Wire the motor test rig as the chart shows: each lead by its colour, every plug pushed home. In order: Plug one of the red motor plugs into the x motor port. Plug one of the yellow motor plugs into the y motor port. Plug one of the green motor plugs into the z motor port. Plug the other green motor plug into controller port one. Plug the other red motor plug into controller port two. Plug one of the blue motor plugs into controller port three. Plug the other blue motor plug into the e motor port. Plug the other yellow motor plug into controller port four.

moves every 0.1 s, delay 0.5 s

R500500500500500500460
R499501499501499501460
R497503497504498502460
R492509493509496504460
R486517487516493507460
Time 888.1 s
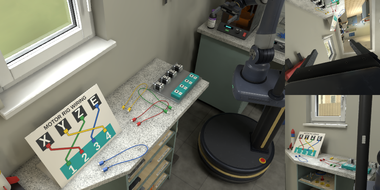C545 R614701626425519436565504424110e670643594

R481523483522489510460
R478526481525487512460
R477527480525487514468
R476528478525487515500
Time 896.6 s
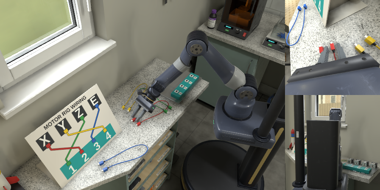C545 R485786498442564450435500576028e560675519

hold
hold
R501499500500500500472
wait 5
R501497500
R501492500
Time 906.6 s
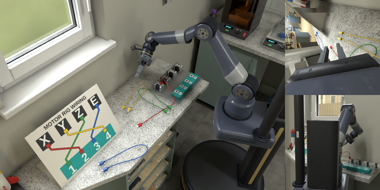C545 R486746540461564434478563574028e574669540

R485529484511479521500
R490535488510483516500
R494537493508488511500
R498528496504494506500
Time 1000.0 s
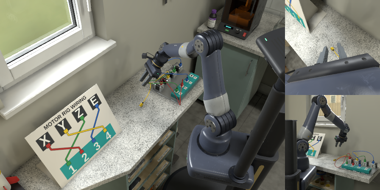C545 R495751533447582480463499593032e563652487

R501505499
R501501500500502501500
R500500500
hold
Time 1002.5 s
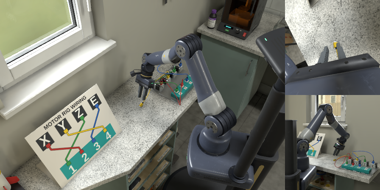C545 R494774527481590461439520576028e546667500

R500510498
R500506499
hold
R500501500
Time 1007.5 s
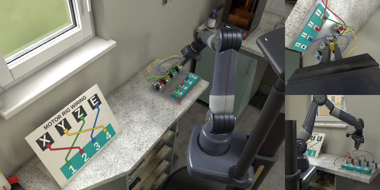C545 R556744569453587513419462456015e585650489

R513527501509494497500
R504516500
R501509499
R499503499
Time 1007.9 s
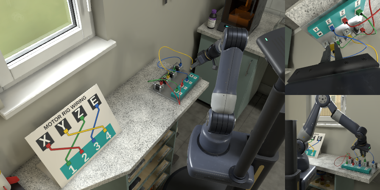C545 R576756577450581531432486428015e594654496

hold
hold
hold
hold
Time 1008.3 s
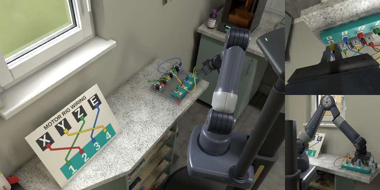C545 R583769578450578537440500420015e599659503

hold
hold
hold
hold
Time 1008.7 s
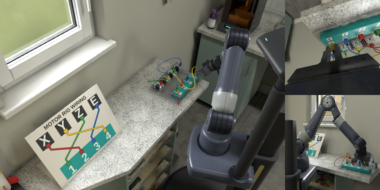C545 R583770578450578538440500420015e599659503

hold
hold
R499500499
hold
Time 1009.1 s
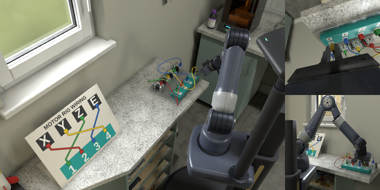C545 R583770578450578537440500420015e599659503

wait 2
R493501507500501501500
R487503514
R486505515501501500500
R490506511501501500500
R495506505
R499506501
R500506499
R500507499
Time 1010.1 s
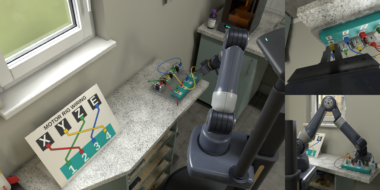C545 R580771581450578538439499421015e598660505

R499508500
R499510500499500499500
R499513500
R499514500498500498500
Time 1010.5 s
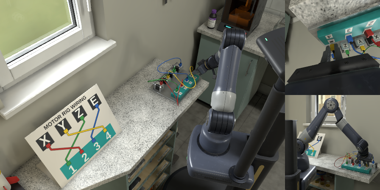C545 R577773584450577539439500421015e596663508

R499512499
hold
hold
R499507500499500499521
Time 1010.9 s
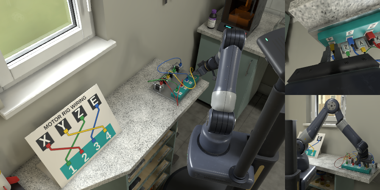C545 R578776584450577539439500421015e597664510

R499503500499500500500
R499499500
R500496499
R500497499
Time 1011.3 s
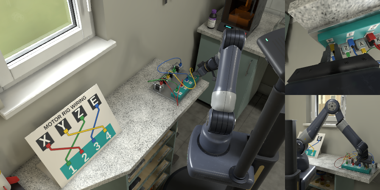C545 R577776584450577539439500421015e597664511

R500497499
R502496498
R504494497
R508486493
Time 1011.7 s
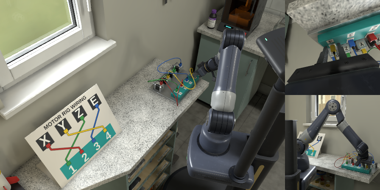C545 R577777584449577538439499421036e597665511

R513476489
R520464484
R525455480
R526449479501500500500
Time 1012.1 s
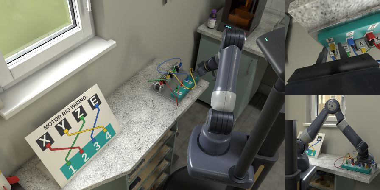C545 R578776583449577538439499421036e597664510

R523451482502500500500
R513459492504500499500
R501470503506500498500
R496484507506500497500
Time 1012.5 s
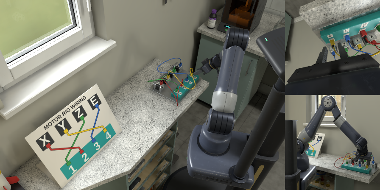C545 R582769580450577539439499421036e599658502

R496494505504500498500
R497498503
R498499502501500500500
hold
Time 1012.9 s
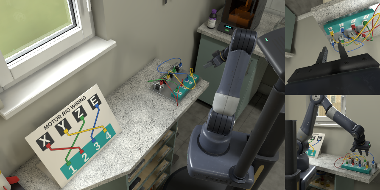C545 R593748572450576541438502421036e598649486

hold
hold
hold
hold
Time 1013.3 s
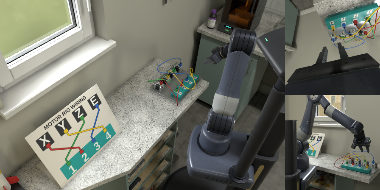C545 R591741574452575546439509422036e597648483

hold
hold
hold
hold
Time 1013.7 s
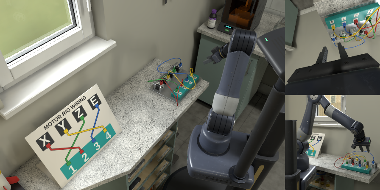C545 R591741575452575546439509422036e597648483

hold
hold
hold
hold
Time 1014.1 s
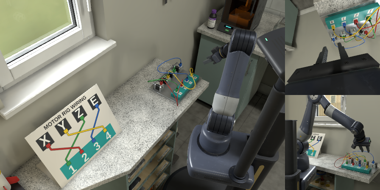C545 R591741575452575546439509422036e597648483

done
